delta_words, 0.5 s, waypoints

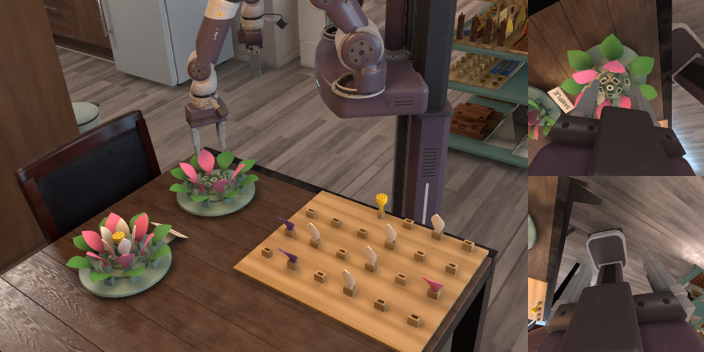R -70 660 1636, 0 100 0, 1 0 100, 94. L -197 743 1317, -3 100 0, 92 3 39, 58. Base. Camera 872, -4 54 84, 100 7 0

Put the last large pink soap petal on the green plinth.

R near 1 tipaway 0 L right 139 up 5 near 139 ccw 34 tipright 1 B500500500
